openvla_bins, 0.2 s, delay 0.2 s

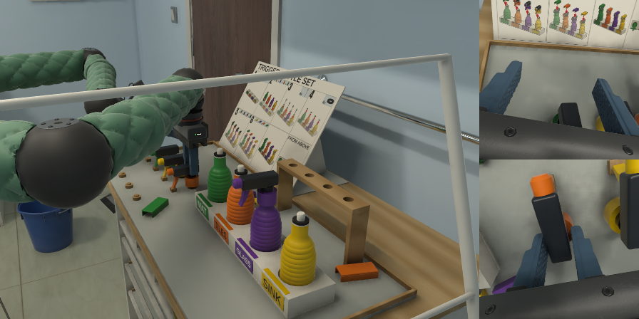R -123 21 1100, 0 93 38, -46 -34 82, 27. L -184 -85 1230, 89 29 36, 24 36 -90, 78. Base. Camera 498, 0 -93 -38

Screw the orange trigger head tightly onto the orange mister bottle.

128 125 127 128 128 128 0 128 128 128 128 128 128 182 128 128 128
